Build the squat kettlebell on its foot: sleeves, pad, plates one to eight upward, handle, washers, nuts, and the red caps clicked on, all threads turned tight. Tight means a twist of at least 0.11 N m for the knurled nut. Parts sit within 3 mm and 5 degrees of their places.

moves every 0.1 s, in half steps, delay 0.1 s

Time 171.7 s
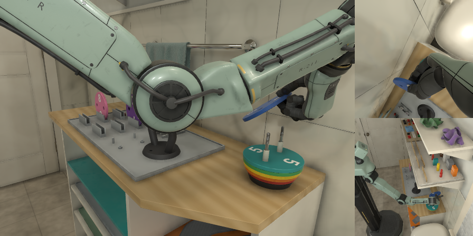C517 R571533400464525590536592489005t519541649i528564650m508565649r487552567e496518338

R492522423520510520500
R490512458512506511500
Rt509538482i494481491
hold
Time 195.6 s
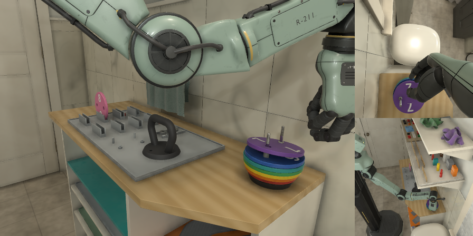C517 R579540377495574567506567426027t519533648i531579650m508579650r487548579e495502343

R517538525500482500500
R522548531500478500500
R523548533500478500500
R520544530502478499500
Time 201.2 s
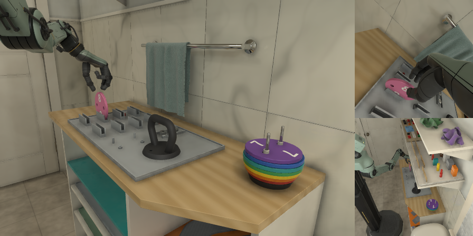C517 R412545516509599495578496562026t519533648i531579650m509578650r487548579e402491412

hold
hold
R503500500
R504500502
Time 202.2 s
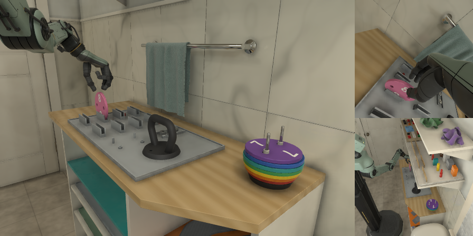C517 R413545517509600496578496562026t519533648i531579650m509578650r487548579e403491412

R503532497i500495500m500494500
R503530497t500504500i500494500m500494500
R502528496t500504500i500494500m500494500
R502528496t500504500i500494500m500494500
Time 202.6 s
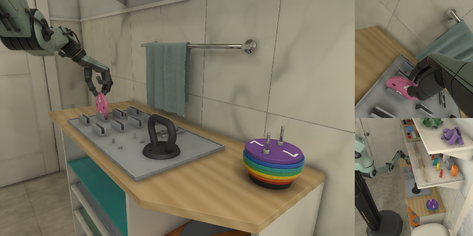C517 R414552516509600496578496562014t519539648i531572650m509571650r487548579e403492411

R502516499t500504500i500494500m500494500
R502506499t500504500i500494499m500499499
Rt500501500i499498500m499498499
Rt502515495i498494497m499493496r500500499
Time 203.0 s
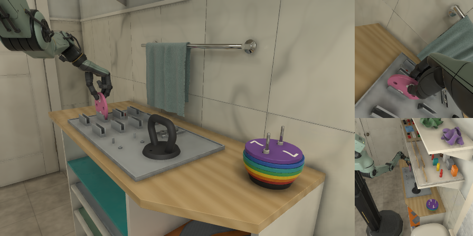C517 R414555516509600496578496562007t519541649i532566650m509567650r487548579e403492411

Rt503528488i497487494m498486493r500500496
Rt505537483i496482492m498482491
Rt505535484i496482492m499482491r500500496
Rr500500497
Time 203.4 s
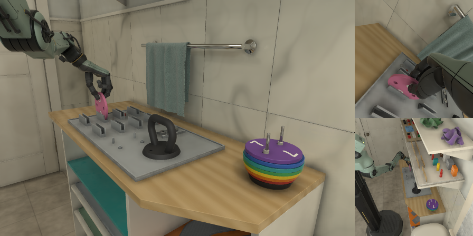C517 R414555516509600496578496562004t519543648i531566650m504566650r487548576e403492411

Rt505534484r500500497
R500494500r500501497
R498472501
R502444499500498500500r500501497
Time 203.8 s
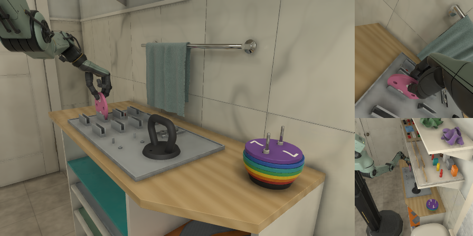C517 R414554515509600495578496562004t520543648i531566650m512566650r487549571e403493411

R513424491498494504500
R531418478494490508500m494482490r500501497
R554434464489484512500
R570452456485478516500
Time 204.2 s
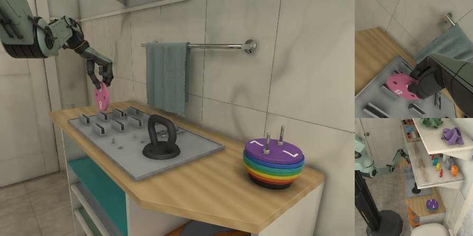C517 R418541512505600493574501567004t520543648i531566650m509566650r487550569e406496409

R580468449480474517500r500501499
R589472444479470518500
R594478441476468518500
R595486439473466515500
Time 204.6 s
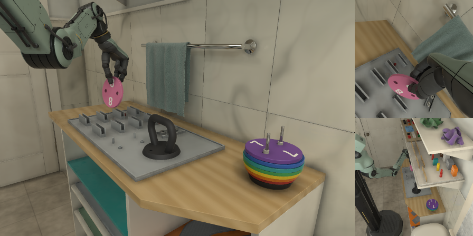C517 R436536500496598479557520579004t519543648i530566650m507566650r487551567e420502405

R594494443474466512500
R593504446475466511500
R591512446474464509500
R591516446474464507500
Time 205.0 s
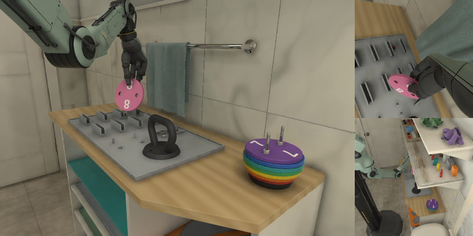C517 R457537487496591459533540586004t519543648i530566650m507566650r487551567e434502404

R588518449474464504500
R585520448476464502500
R583520447476466500500
R585518445475466495500
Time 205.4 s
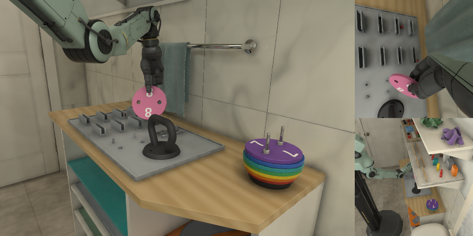C517 R477542474507582443507556582004t519543648i530566650m507566650r487551567e445499404

R585514445474466494500
R585510445474466491500
R585504443474466488500
R585496440473468487500t503535484
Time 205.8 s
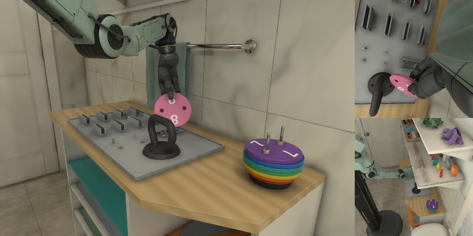C517 R497546462527569433490571570004t520543648i530566650m507565649r487551567e453496403

R587490436470470484500
R587480433472472482500
R586472431472474482500
R582464430472478482500m500484492
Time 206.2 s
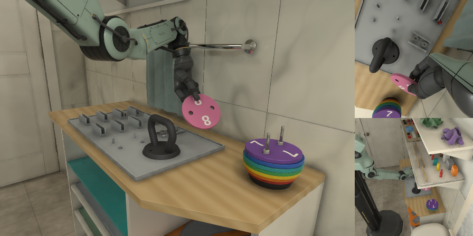C517 R518543447549551430485585551004t519542648i530566650m507565649r487551567e457497400

R578458428472482482500
R575452425473484484500
R573454419473486484500
R572460415471488485500
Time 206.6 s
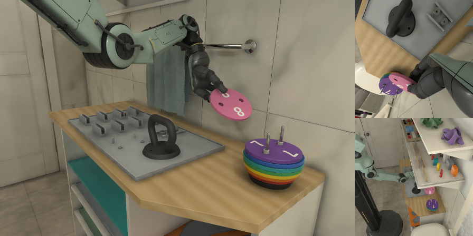C517 R536534431564532430488594532004t521542649i531565649m512566650r487551567e461501394

R566480411473490487500
R561504405477490488500
R548528411482490492500t501536483i497484493
R534540426486490493500
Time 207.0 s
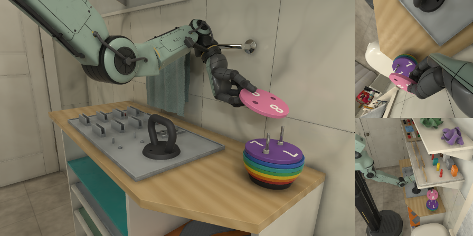C517 R552532411572516432493599515004t520542649i531565649m512566650r487551567e463508385

R518534453490494495500
R504514480t502536483i495485494m494482491
hold
hold
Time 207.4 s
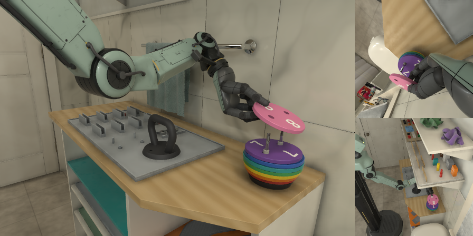C517 R556539402574512434493599510005t519542648i531566650m504566650r487551567e462514377

Ri497482492m505484491
R499496498497500497500
R499498498
R499508496494500508500t500536483m500484491
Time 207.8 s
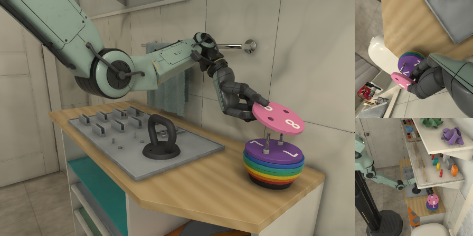C517 R555539402574511434494599510005t520542648i530566650m508566650r487551567e462514377

R498522494490500519500
R499526496492500515500
R500524497495500507500
R500522497
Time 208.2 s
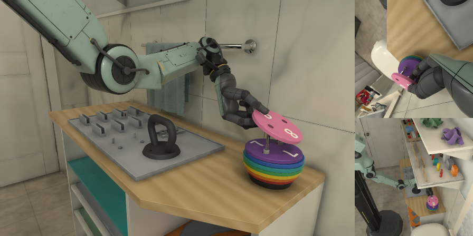C517 R555544402573516433483598505005t520542648i530566650m505566649r487551567e465512378

R497524497
R497522500504500505500
R500516500509500511500
R502506499516502518500
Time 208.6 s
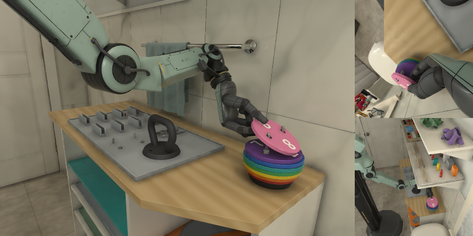C517 R555551401572521434479597508004t519543648i530566650m505566649r487551567e465512378

R500500497520504523500t500536483
R500500497517504520500
R500506500512504514500t500534484m502482491
hold
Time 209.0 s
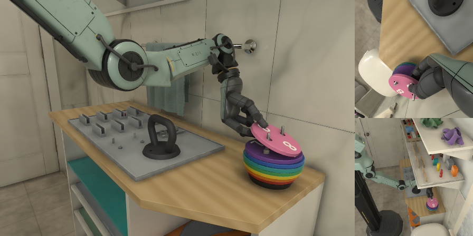C517 R555553402565540436465591522003t519545647i530567650m506567650r487551567e470510376

Rt500532485i497480491
hold
hold
R503504495512502514500t499517494i497491497m497490496
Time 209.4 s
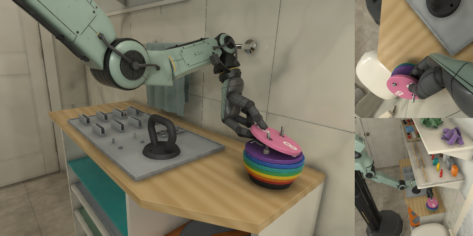C517 R555553402565541436464591522003t519545647i533566650m512568651r487551567e470510376

R508506493522504526500t501500500i498501500m500499500
R511502491525504529500t500499500m500500499
R511502491522504529500i499499499
R509500492522504526500t499498500i499497499m500499499
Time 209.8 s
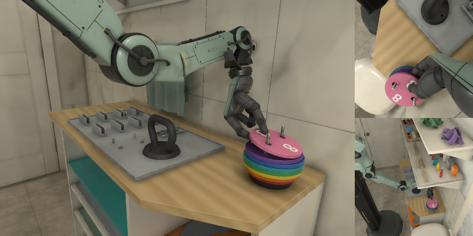C517 R556555401555561442450579536008t519544647i532572651m513571652r487551567e476507374

R508500493521504524500i499498499m500499499
R506500495513502515500t500495500i498500499m500503499r500500501
R503500497t500491500i498503498m498509498r500498506
R497498505t501487501i498504498m497511498
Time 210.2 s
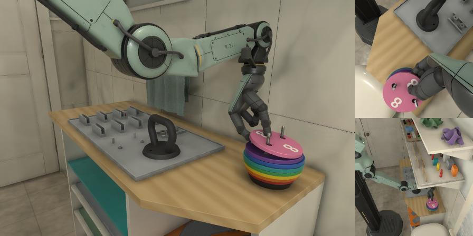C517 R557556400545573449442567545015t519540648i532576651m513572650r487551568e482503371

R488498513501500502500t501492501i498503498m495512499r500499506
R483502517t500498501r500499507
R480504517t500503500m496507501
R480500517t500503500i500498499r500499504
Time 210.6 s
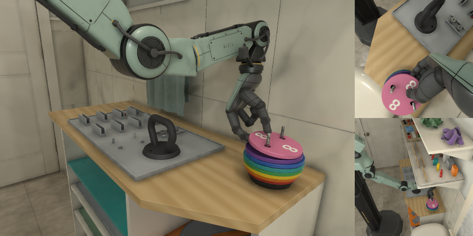C517 R555556403545574449441567546031t519531649i530582649m508580648r487549577e482504371

R480496517i500497499
R479488521i501497500m500500501r500500501
R474482525i501499501m502496501
R482486516m502495500
